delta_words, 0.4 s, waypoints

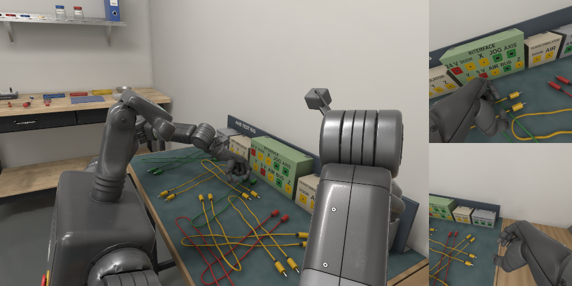R 222 260 400, -14 88 46, 95 0 30, 25, tips 15 27 124, 21 66 125, 4 67 125, -12 68 122, -28 69 109. L 107 486 887, 23 93 -29, -83 3 -56, 13, tips 17 -27 107, 17 -67 108, 6 -43 74, -10 -40 66, -22 -39 59. Base. Camera 531, 1 35 94, 100 -2 0

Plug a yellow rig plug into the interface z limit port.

R right 0 open 1t500500500i500500500m500499500r500500500l500500500 L right 20 up 1 away 18 tipnear 1 cw 2 tipleft 1 open 1t500500500i500500500m500500500r500500500l501500500 B500500500
